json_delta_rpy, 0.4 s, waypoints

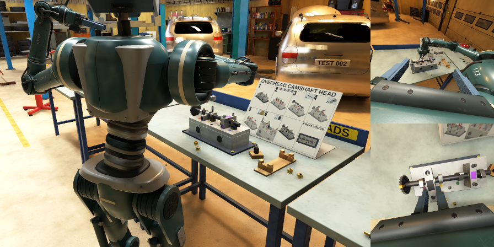R 561 -50 204, 23 -11 -97, -38 -93 2, 19. L 239 270 531, 55 -77 -31, -81 -58 0, 110. Base. Camera -661 -530 554, 84 41 -35, 43 -90 -1

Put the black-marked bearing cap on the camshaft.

{"right": {"position": {"x": 8.8, "y": 1.7, "z": -15.6}, "rotation": {"roll": 0.8, "pitch": -1.2, "yaw": -3.8}, "grip": 0.09}, "left": {"position": {"x": -0.5, "y": -0.1, "z": 0.1}, "rotation": {"roll": 0.0, "pitch": 0.0, "yaw": -0.1}}, "base": {"forward": -0.4, "left": 0.3, "turn_left": 0.0}}
